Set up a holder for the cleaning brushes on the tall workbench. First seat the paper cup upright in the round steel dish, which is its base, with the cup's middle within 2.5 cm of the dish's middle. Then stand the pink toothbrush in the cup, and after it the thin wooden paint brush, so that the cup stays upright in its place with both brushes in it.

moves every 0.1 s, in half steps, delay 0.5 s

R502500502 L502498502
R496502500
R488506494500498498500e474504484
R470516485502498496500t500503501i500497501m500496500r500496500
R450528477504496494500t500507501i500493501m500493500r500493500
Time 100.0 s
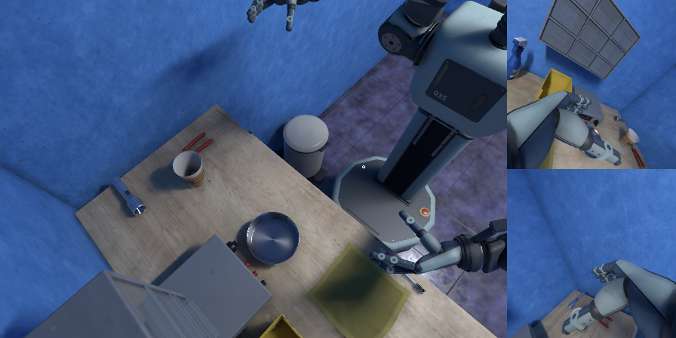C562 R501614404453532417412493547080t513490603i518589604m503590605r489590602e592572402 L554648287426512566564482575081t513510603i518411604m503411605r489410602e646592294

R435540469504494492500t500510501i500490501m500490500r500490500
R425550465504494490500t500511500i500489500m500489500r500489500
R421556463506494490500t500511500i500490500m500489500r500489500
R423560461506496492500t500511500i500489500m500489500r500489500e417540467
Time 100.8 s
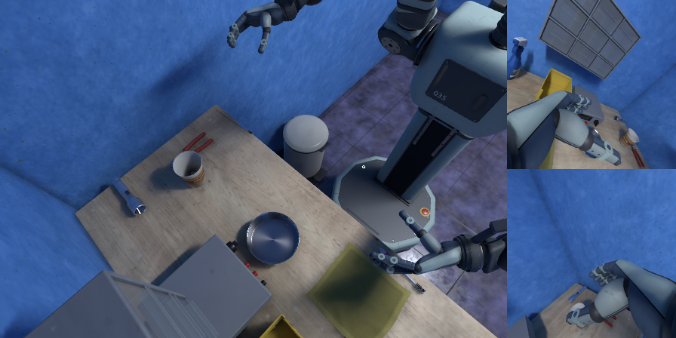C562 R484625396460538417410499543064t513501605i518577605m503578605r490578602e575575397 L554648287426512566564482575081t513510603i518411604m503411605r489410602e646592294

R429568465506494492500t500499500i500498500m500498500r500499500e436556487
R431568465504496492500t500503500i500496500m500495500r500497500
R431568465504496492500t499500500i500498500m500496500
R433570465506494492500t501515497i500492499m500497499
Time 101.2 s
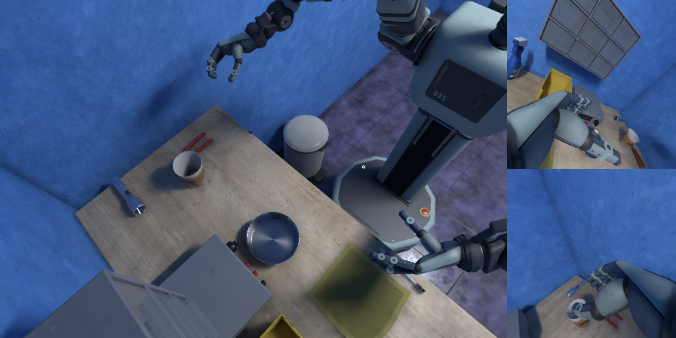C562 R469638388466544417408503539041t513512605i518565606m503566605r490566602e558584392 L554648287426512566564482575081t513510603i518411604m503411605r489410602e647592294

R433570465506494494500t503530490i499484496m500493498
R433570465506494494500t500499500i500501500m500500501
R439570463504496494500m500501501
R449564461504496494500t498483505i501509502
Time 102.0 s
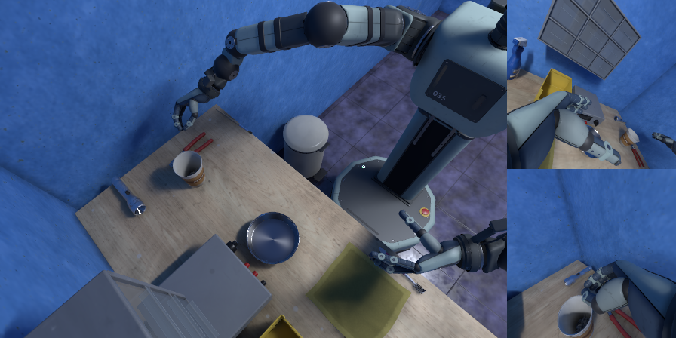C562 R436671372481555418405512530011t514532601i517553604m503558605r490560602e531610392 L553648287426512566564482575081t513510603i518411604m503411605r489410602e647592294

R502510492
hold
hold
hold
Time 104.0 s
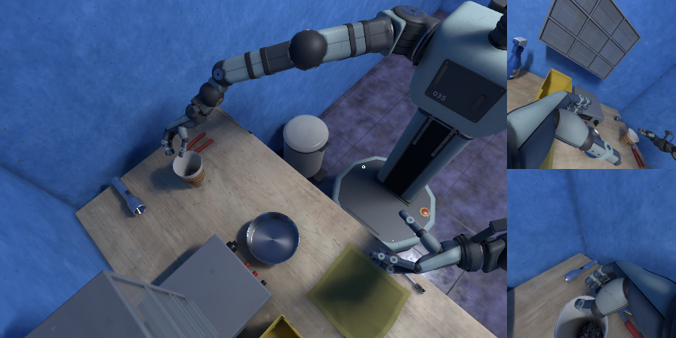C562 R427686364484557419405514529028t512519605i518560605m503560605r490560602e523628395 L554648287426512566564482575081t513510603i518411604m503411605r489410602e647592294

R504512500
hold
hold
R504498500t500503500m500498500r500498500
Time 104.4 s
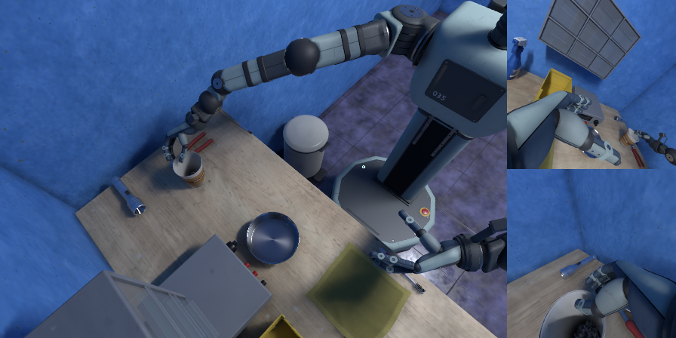C562 R425694364484557420405514529028t512519605i518560605m503560605r490560602e521636397 L553648287426512566564482575081t513510603i518411604m503411605r489410602e647592294

Rt500506500i500496500m500495500r500495500
Rt500506500m500495500r500495500
Rt500505500m500495500r500495500
Rt500505500i500496500m500495500r500495500
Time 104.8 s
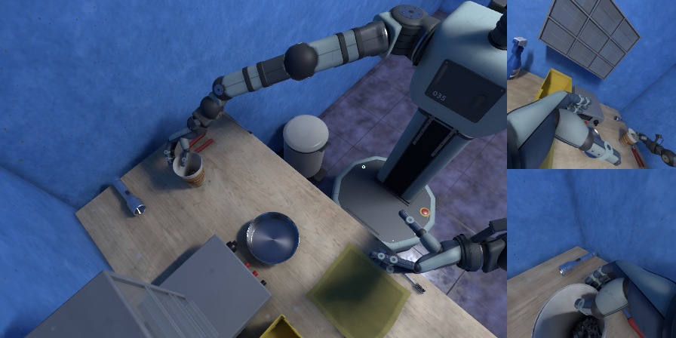C562 R425699363484557420405514529028t512519605i518560605m503560605r490560602e520639398 L553648287426512566564482575081t513510603i518411604m503411605r489410602e647591294

Rt500505500i500496500m500495500r500495500
Rt500505500m500495500r500495500
Rt500505500i500496500m500495500r500495500
Rt500505500i500496500m500495500r500495500
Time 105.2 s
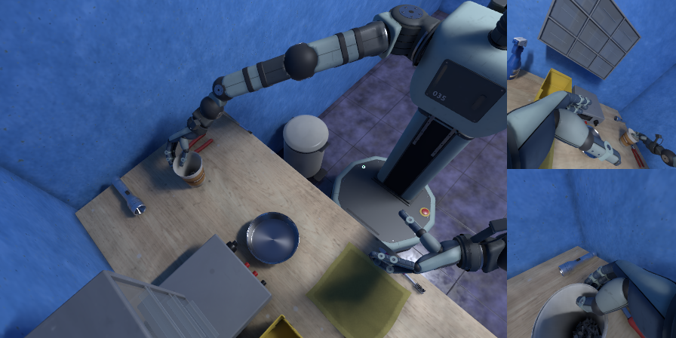C562 R425699363484557420405514529019t512524605i518556605m503556605r490556602e520639398 L553648287426512566564482575081t513510603i518411604m503411605r489410602e647592294

Rt500505500i500496500m500495500r500494500
Rt500505500i500496500m500494500r500494500
Rt500501499i500496500m500499499
Rt500500499i500496500m500500499
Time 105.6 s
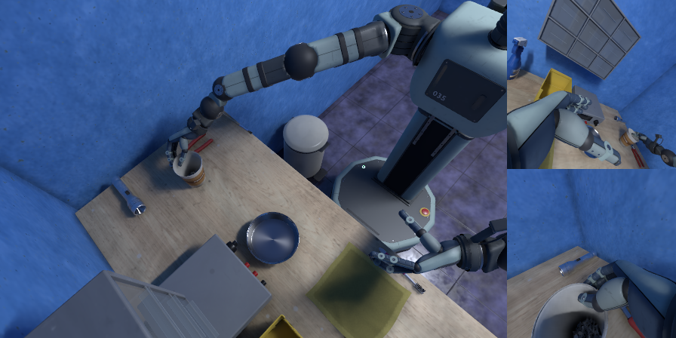C562 R425699363484557420405514529010t512529605i518553605m503551605r490551602e520639398 L553648287426512566564482575081t513510603i518411604m503411605r489410602e647592294

Ri500495500
Rt500503499i500498500m500499499
Rt501508498i499499499m500497499r500499499
Rt501512496i499497498r500498499
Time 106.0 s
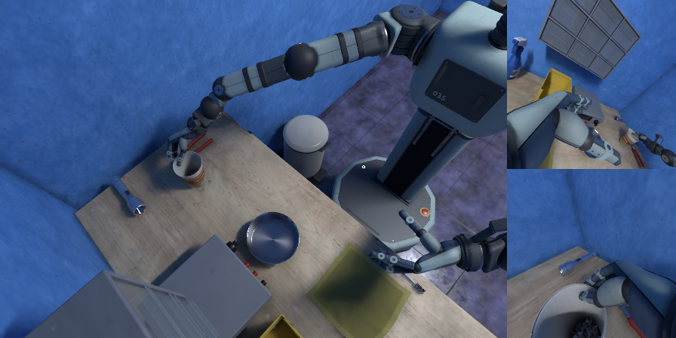C562 R425699363484557420405514529002t513533605i518548605m503546606r490544603e520639398 L553648287426512566564482575081t513510603i518411604m503411605r489410602e647592294

Rt501511497
Rt501509497m500497499
hold
hold
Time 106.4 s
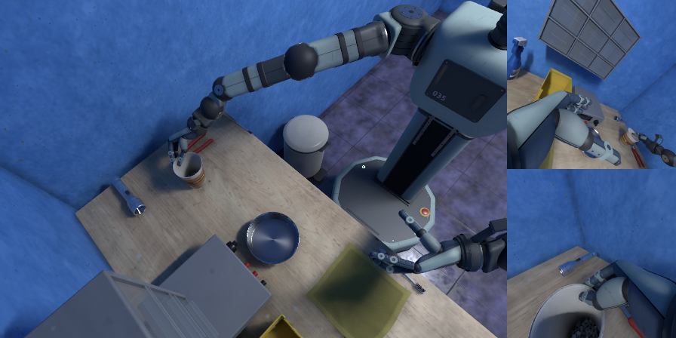C562 R425699363484557420405514529001t512532605i518545606m503546605r489542603e520639398 L553648287426512566564482575081t513510603i518411604m503411605r489410602e647592294

hold
hold
hold
R504490500
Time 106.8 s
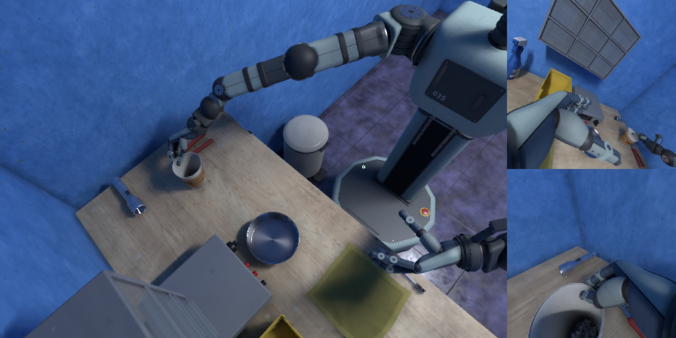C562 R425699363484557420405514529000t513534604i517546605m503545605r489542602e520639398 L553648287426512566564482575081t513510603i518411604m503411605r489410602e647592294

R508482498500498500500
R516472490500492500500
R526462480500486500500
R539454465500480500500
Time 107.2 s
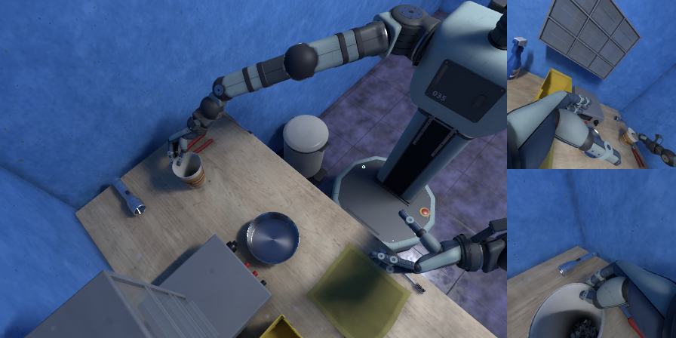C562 R425699363484557420405514529000t513534604i517546605m503545605r489542602e520639398 L553648287426512566564482575081t513510603i518411604m503411605r489410602e647592294

R551454451500474500500
R563460441500472500500e517476470
R569468433500470500500
R571476431500472500500t500508497m501496498
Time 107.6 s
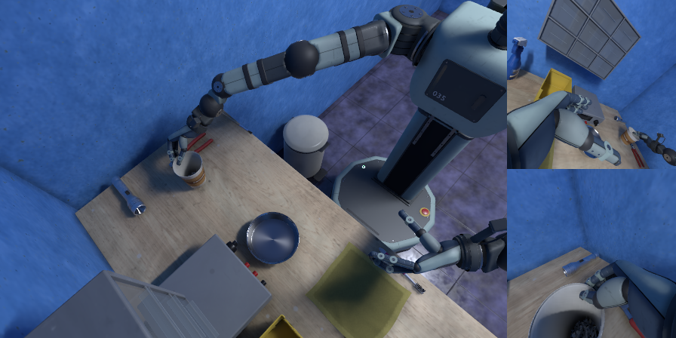C562 R426695361487557419404514525000t513534604i517546605m503545605r489542602e521637397 L553648287426512566564482575081t513510603i518411604m503411605r489410602e647592294

R573480431500474500500
R575486429500474500500
R573488429500474500500
R573492431500476500500
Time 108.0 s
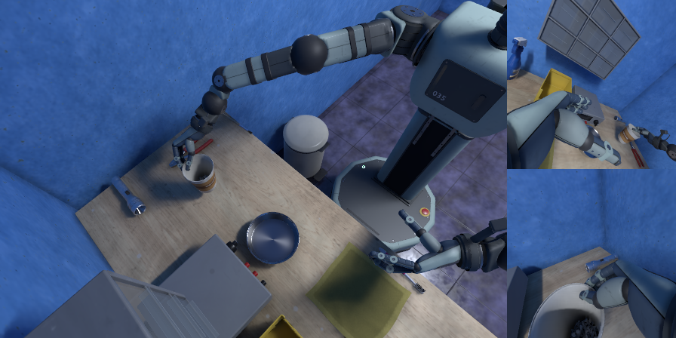C562 R438686350503557418401514506000t513534604i517546605m503545605r489542602e524629393 L553648287426512566564482575081t513510603i518411604m503411605r489410602e647592294

R575496429500478500500e525502462
R575498429500478498500e527506464
R575500429500478498500e521508470
R573502429500478500500e524510472
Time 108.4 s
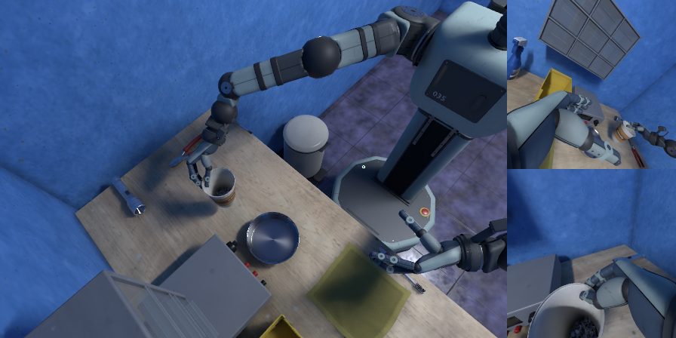C562 R451683336517557420402514489000t512533604i517545605m504545605r489542602e529624385 L553648287426512566564482575081t513510603i518411604m503411605r489410602e647592295

R571502431500478500500
R563502439500482500500
R553502451500486500500
R539502467500490500500
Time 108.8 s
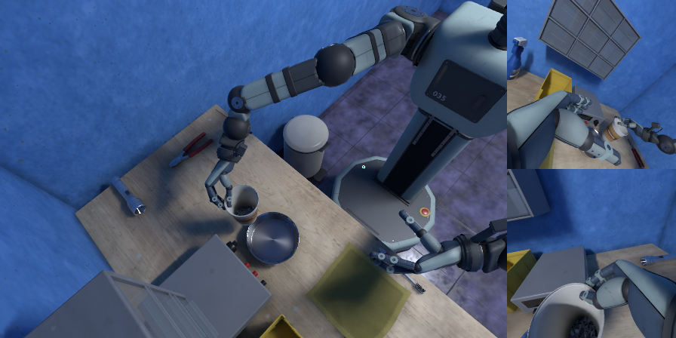C562 R469682318532557424406514470000t512533604i517545605m504545605r489542602e535623377 L554648287426512566564482575081t513510603i518411604m503411605r489410602e647591295

R524500482500494500500
hold
R504498500
hold
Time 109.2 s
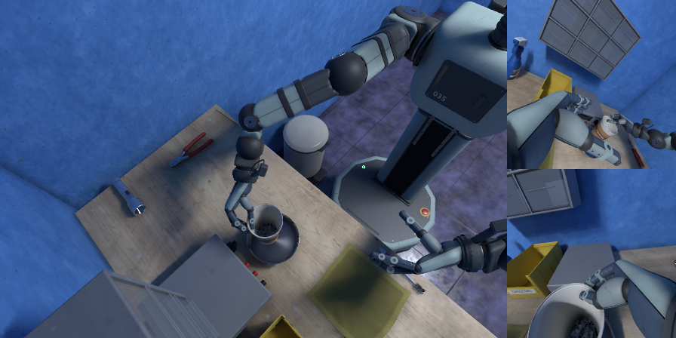C562 R483683303543557430411514457000t512533604i517545605m504545605r489542602e541624371 L554648287426512566564482575081t513510603i518411604m503411605r489410602e647592295

R502498504
hold
hold
hold
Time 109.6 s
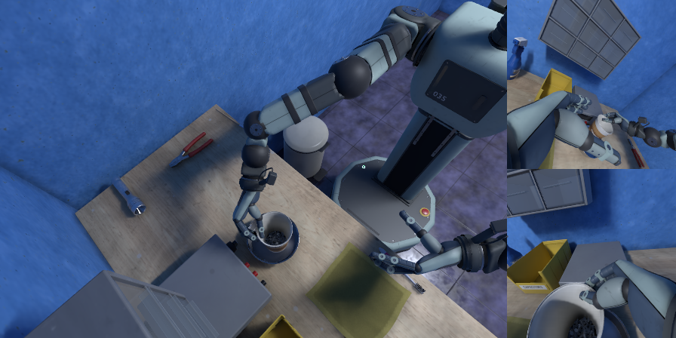C562 R488683299546557432413514453000t512533604i517545605m504545605r489542602e543625369 L554648287426512566564482575081t513510603i518411604m503411605r489410602e647592295

hold
hold
hold
hold
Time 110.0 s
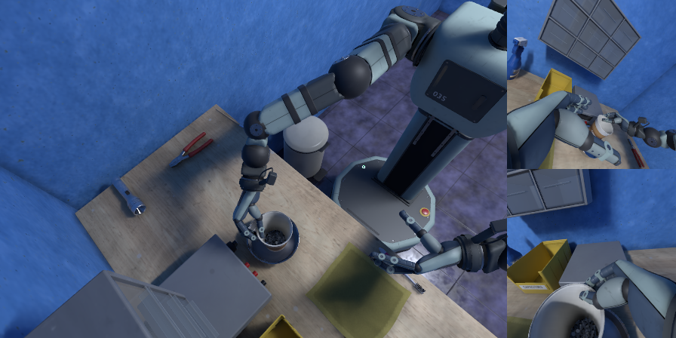C562 R488684299546557432413514453000t512533604i517545605m504545605r489542602e543625369 L554648287426512566564482575081t513510603i518411604m503411605r489410602e647592295

hold
hold
hold
hold
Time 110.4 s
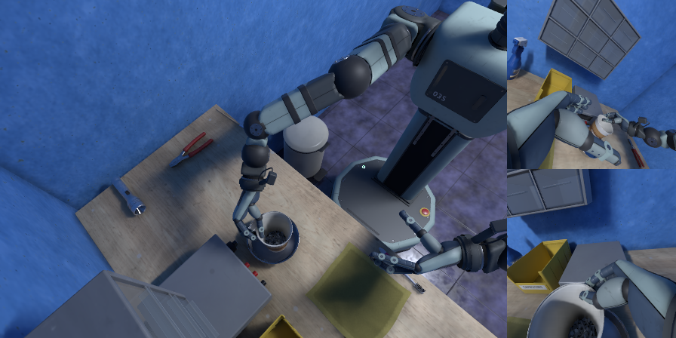C562 R488683299546557432413514453000t512533604i517545605m504545605r489542602e543625369 L554648287426512566564482575081t513510603i518411604m503411605r489410602e647592295

hold
hold
hold
hold
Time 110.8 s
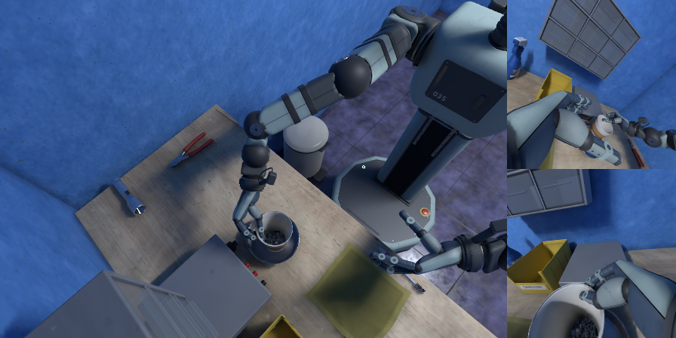C562 R488683299546557432413514453000t512533604i517545605m504545605r489542602e543625369 L554648287426512566564482575081t513510603i518411604m503411605r489410602e647592295

hold
hold
hold
hold
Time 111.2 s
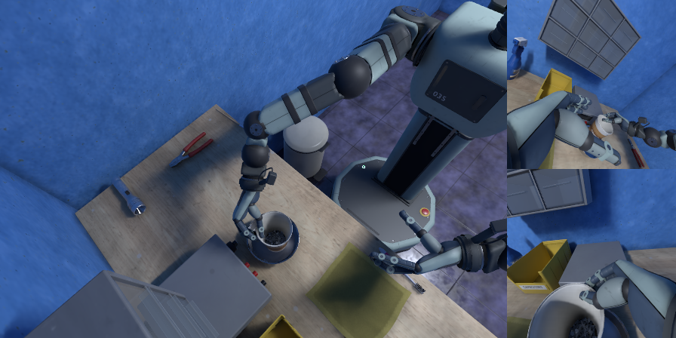C562 R488684299546557432413514453000t512533604i517545605m504545605r489542602e543625369 L554648287426512566564482575081t513510603i518411604m503411605r489410602e647592295

hold
hold
hold
R498502508
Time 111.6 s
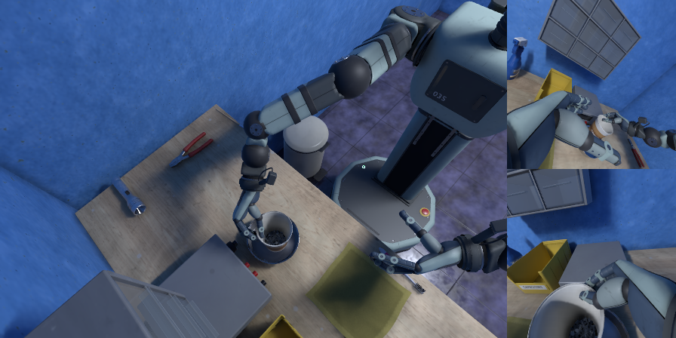C562 R488684299546557432413514453000t512533604i517545605m504545605r489542602e543625369 L554648287426512566564482575081t513510603i518411604m503411605r489410602e647592295

R496506514
R494516518
R492528520
R494538516
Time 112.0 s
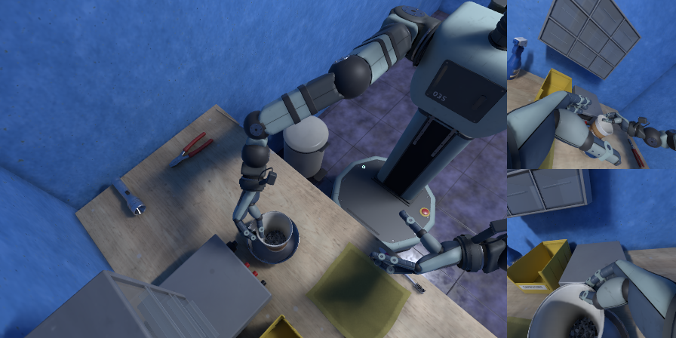C562 R488684299546557432413514453000t512533604i517545605m504545605r489542602e543625369 L554648287426512566564482575081t513510603i518411604m503411605r489410602e647592295

R496540512
R500532506
R502524504
R504512502
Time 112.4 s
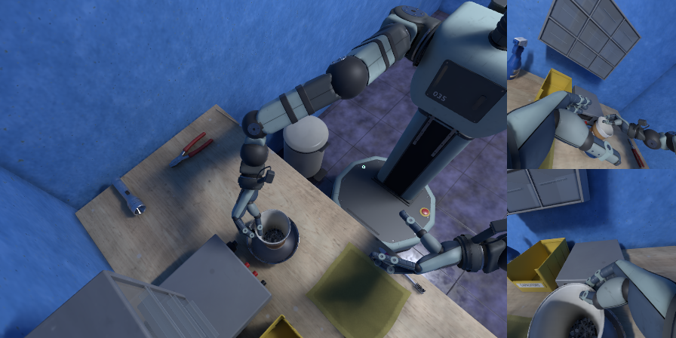C562 R486686302546557432413514453000t512533604i517545605m504545605r489542602e542626370 L554648287426512566564482575081t513510603i518411604m503411605r489410602e647592295

R504506502t500506499i500497499
R502506502t500502500i500499500m500499500r500501500
Rt499500500i500501500m500501500 L500500502
R502506504t499499499
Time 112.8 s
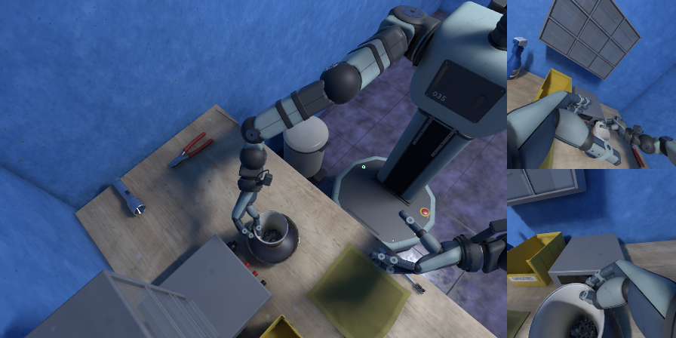C562 R485694304546557432413514453000t512533604i517545605m504545605r489542602e539631371 L553648287426512566564482575081t513510603i518411604m503411605r489410602e647592295

Ri500501500m500502500r500502500
Rt499499500i500501500
Rt499497500i500503500m500503500r500504500
R502496502t500492500i500507500m500507500r500509500
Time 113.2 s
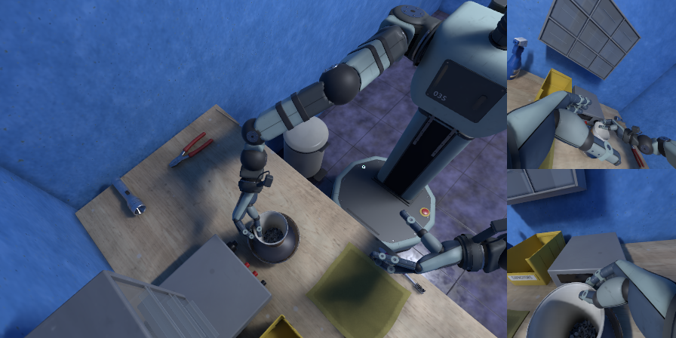C562 R486695303545557432413514453000t513533605i517546605m504545605r489541602e539632371 L554648287426512566564482575081t513510603i518411604m503411605r489410602e647592295

Rt500490500i500510500m500510500r500513500
Rm500509500r500511500
Rt500495500r500508500 Lm500501500
Ri500502500 Li498500500m500513500r500507501
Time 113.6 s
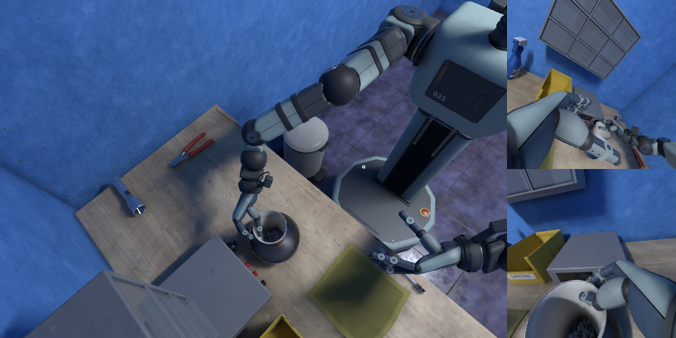C562 R486696304546557432413514453003t513531604i517547605m504547605r489543602e539632371 L554648287426512566564482575081t513510603i518411604m503411605r489410602e647592294

Li497500500m500540488r500532497
Li496500500m501547471r501553476
Li497500500m502537460r502548460
Li498500500m502517468r502525458
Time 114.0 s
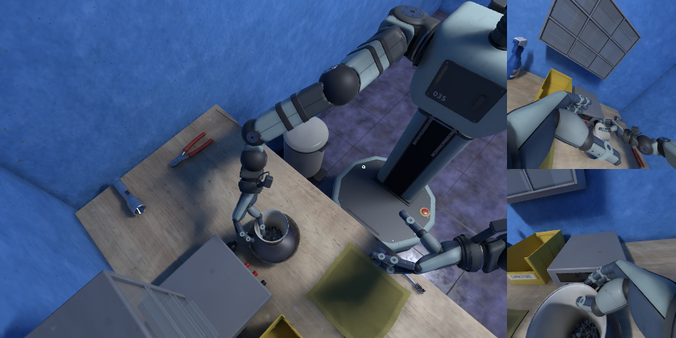C562 R486696304546557432413514453020t512523605i517556605m504555605r489555602e539632371 L554648287426512566564482575081t513510603i518411604m503411605r489410602e647592295

Lr501506474
Lr501499490
Lm500500498r500500496
R502494502 L504500502498500498500t500497501i500503501
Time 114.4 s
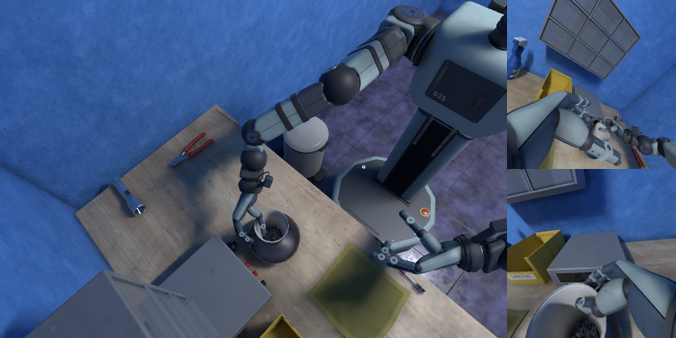C562 R485696304546557432413514453024t512521604i517558605m504558605r489558602e539632371 L554648287426512566564482575065t513510603i514411604m504454587r491453591e647592294

R502488504 L508504500496502496500t500493501i500507501
R500474506 L514512496490506492500t500491499i499510498
R498458510e500486500 L524522492484508488500t500490494i500510493
R490446518 L532532487478510484500t500489489i500510489
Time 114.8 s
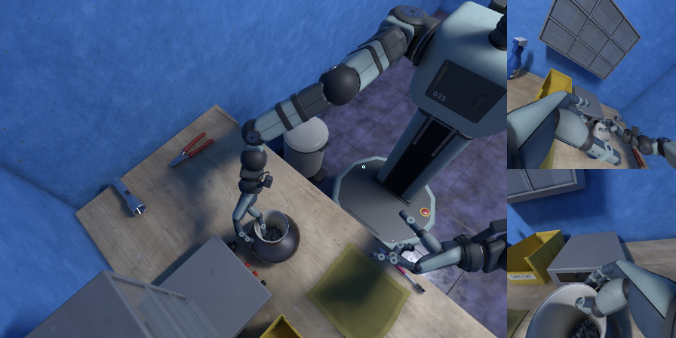C562 R485696304546557432413514453024t512521604i517558605m504558605r489558602e539632371 L554648287426512566564482575061t513511603i513411604m505464563r492466557e647592294

R478438528500504502500 L536542485474512480500t500489488i500509489
R459442541498512502500 L536552485472512478500t500490491i500509493
R441452551498520504500 L538558485470512477500t501490495i501510496
R425464557498526506500 L538562485470512479500t501490498i501510499
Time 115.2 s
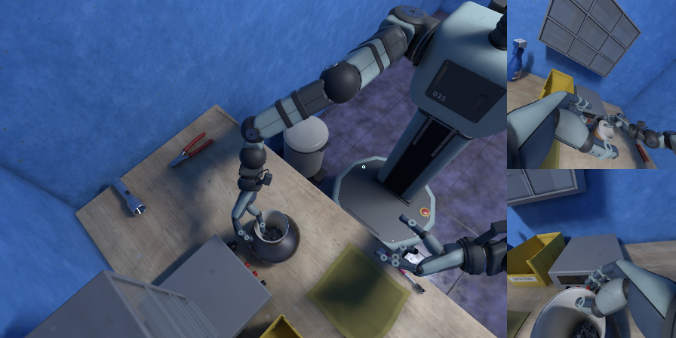C562 R485694304546557432413514453024t512521604i517558605m504558605r489558602e539631371 L555650286428517567565482574051t513504604i513419605m505463562r492466555e647591295

R417472559496528506500 L538564485470510479500t501495500i501505500
R415480560496530506500 L538568485470510479500i501505500
R415480560498532506500e482504520 L538570485470510481500
R421482555498530508500 L538572485468510481500
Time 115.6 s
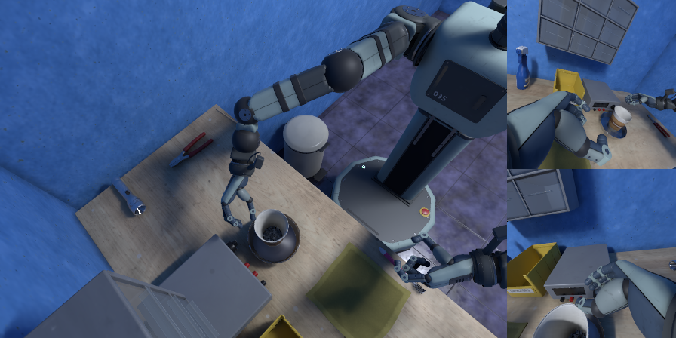C562 R478680310541557429410513459024t512521604i517558605m504558605r489558602e539624373 L564661282439542567569487571029t513489592i513433592m505463562r492467555e646591296

R431486549498528508500 L538576485468510481500t500498499i500501500
R445492539498522504500 L538578487468510481500t500496499
R464494525500514502500 L538580487468508483500
R482496514500508502500 L536580489472506482500t500497499i500504498m500500499
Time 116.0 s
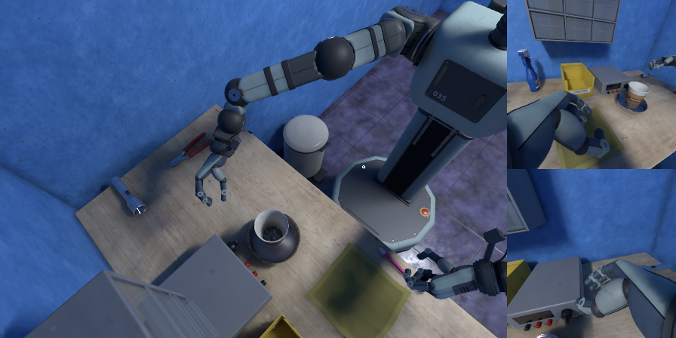C562 R459675323522557421403508479024t512521604i517558605m504558605r489558602e535620379 L572677278453565559573492568018t514483591i514441592m505463562r492467555e642592296

L532580495476506486500t500500501i499500500m500501500e460544489
L524576502482504490500t500499500i500502500
L514568506490502494500i500498501m500500501
R504498502 L508550508496500498500
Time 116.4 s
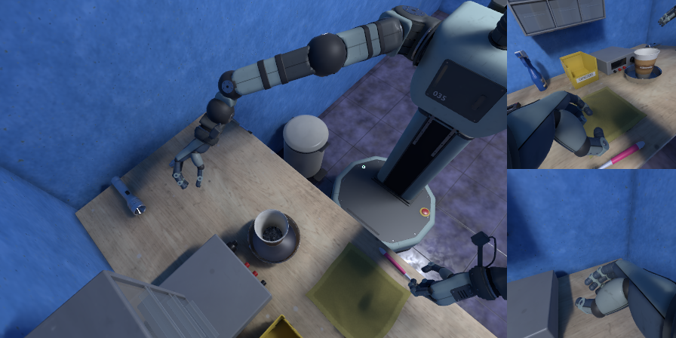C562 R444673332505557418400504497024t512521604i517558605m504558605r489558602e531621383 L581694274467583544578497563015t514480590i514443592m505463562r492467555e635596295

L504532506498500500500
L502516504
hold
hold
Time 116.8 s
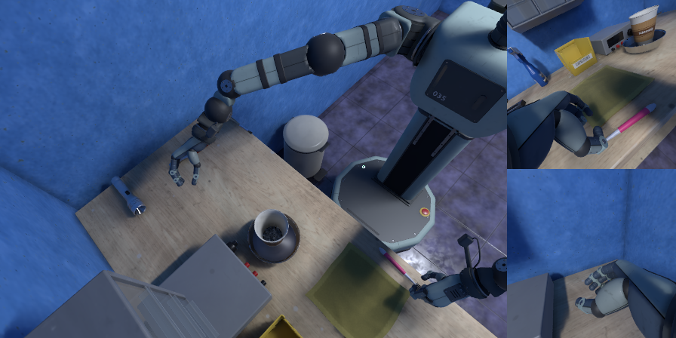C562 R443673333502557418400503499024t512521604i517558605m504558605r489558602e531622384 L587710273476592532580500560013t514479591i514444591m505464562r492467555e628604293

hold
hold
L502498502
R502500502
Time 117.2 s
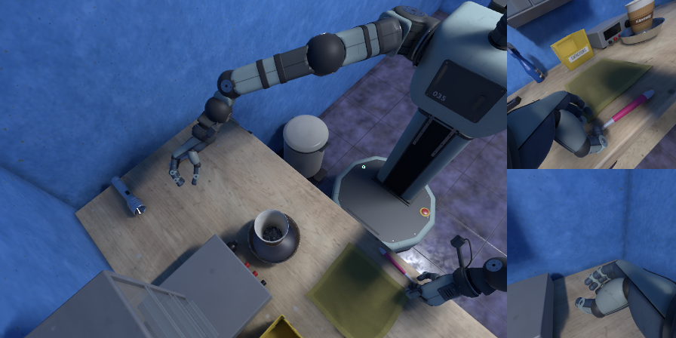C562 R443673333502557418400503499024t512521604i517558605m504558605r489558602e531621384 L587718274478593530580500560013t514478590i515443592m505463563r492467555e626611290

L502496504
hold
L502498502
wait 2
L500500502
L498502506
L496506514
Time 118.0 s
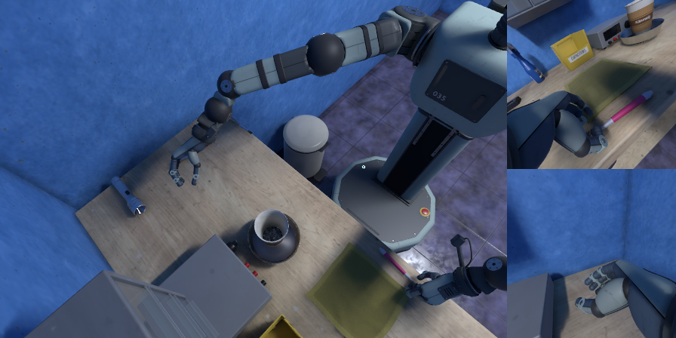C562 R443673333502557418400503499024t512521604i517558605m504558605r489558602e531622384 L587718274477593530580500560013t514478590i515443592m505463563r492467555e626610290

L492510520
L490512524
L490514524
L492516520
L494514516
L496512510
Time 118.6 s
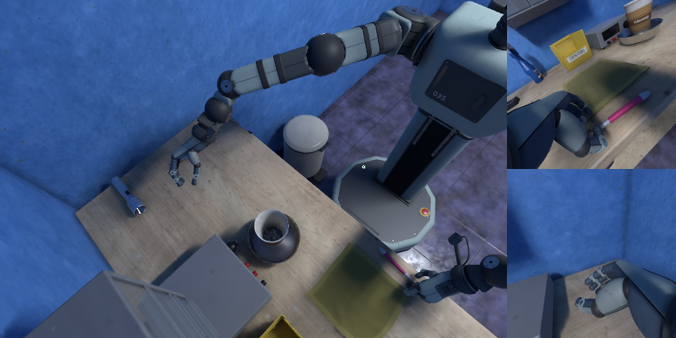C562 R443673333502557418400503499024t512521604i517558605m504558605r489558602e531622384 L587719276477593530580500560013t514478590i515443592m505463563r492467555e625611290

L498512506
L500508504
L500508504t500501501
Lt500498501i500503500
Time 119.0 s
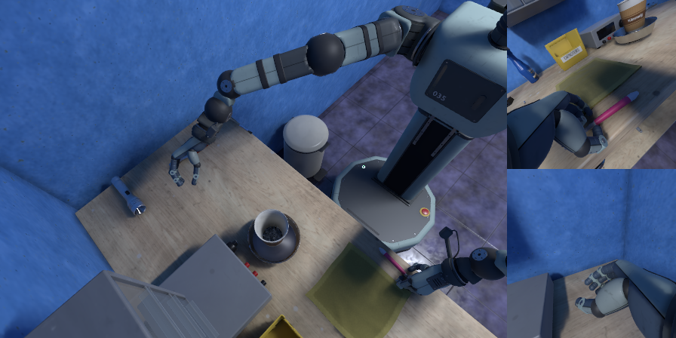C562 R443673333502557418400503499024t512521604i517558605m504558605r489558602e531622384 L584722280478593530580500560013t514478590i515443592m505463563r492467555e622613291

Lt500496501i500504500
hold
Li500504501
Li500504501
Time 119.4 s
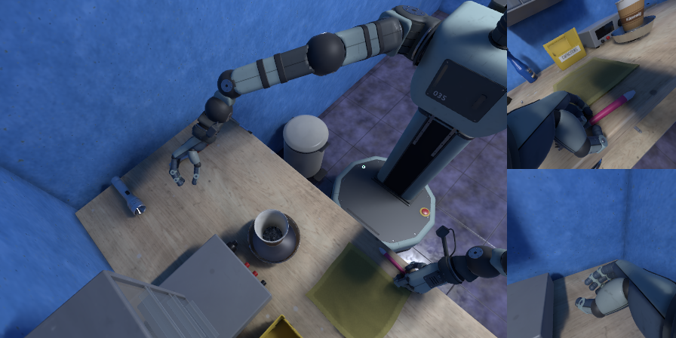C562 R443673333502557418400503499024t512521604i517558605m504558605r489558602e531622384 L584724281477593530580500560012t514478589i515443591m505463563r492467555e621615291

Lt500498501
Lt500498501i501504501
Lt500497501i501504501
Li500504501
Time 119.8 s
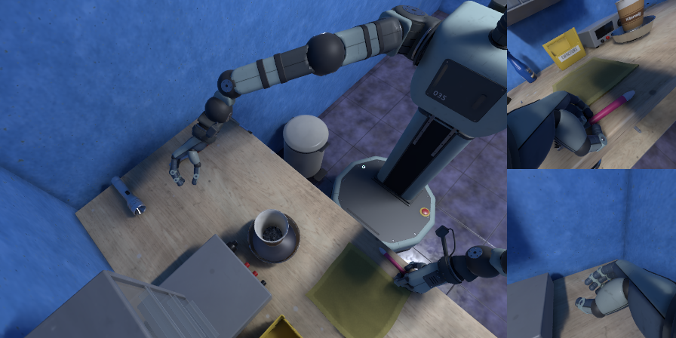C562 R443673333502557418400503499024t512521604i517558605m504558605r489558602e531622384 L583724281477593530580500560008t515476589i515446591m505463563r492467555e621615291

Lt499497501i500505501
Lt499497500i500503500
Lt499499500i500502499m500500499
Lt500496498i501504497m500500497r500500498
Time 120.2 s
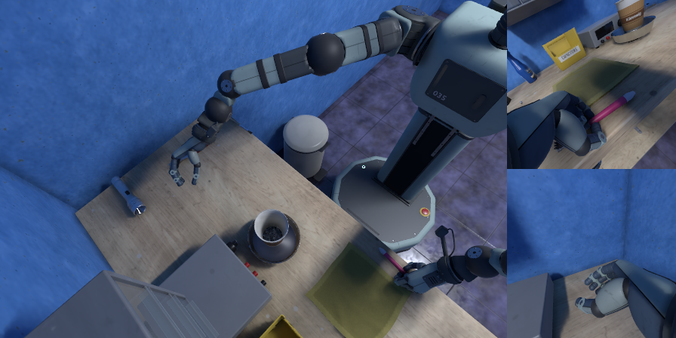C562 R443673333502557418400503499024t512521604i517558605m504558605r489558602e531622384 L583724281477593530580500560004t515474590i515450591m505463563r492467555e621615291

Lt500494497i501506496
Lm500500497r500500497
Lt500494498m500500497
Li501506498r500500498
hold
